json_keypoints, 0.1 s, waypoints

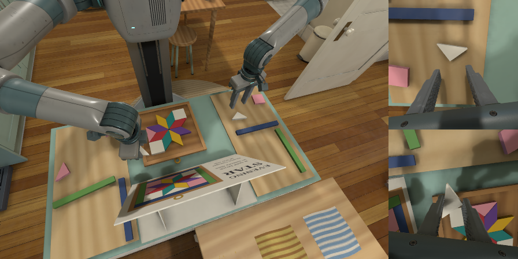R 591 -155 77, -16 0 -99, -95 26 15, 35. L 492 290 76, -3 3 -100, 15 -99 -3, 50. Base. Camera 903 -82 701, -47 20 -86, 31 95 5
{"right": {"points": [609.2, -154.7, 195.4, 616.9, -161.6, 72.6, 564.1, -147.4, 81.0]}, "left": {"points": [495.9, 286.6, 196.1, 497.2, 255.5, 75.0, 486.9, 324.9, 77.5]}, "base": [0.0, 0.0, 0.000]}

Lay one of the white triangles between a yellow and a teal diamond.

{"right": {"points": [603.4, -95.2, 195.1, 602.4, -97.9, 73.0, 558.2, -91.7, 81.7]}, "left": {"points": [476.8, 356.1, 195.6, 474.7, 323.0, 75.0, 474.2, 393.2, 76.2]}, "base": [0.0, 0.3, 0.001]}
